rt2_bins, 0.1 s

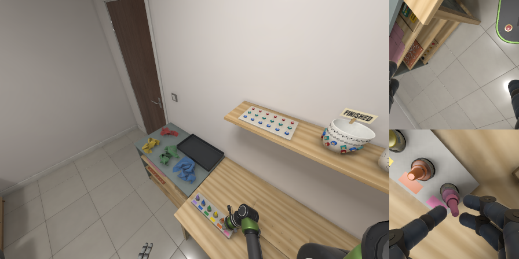R 326 -235 875, 5 -12 -99, 12 -98 13, 16, tips 0 -17 145, 12 19 147, -12 13 145. L 166 212 1012, 48 -5 -88, -87 8 -48, 126, tips 0 75 145, 12 -74 147, -12 -74 147. Base. Camera 115 -4 1844, 76 -3 -65, -4 -100 0

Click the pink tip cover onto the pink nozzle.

0 129 127 140 131 128 112 129 128 124 129 128 132 128 128 133 128 128 128 128 128 128 128 0 128 128 128 128 128 128 128 128 128 128 128 128
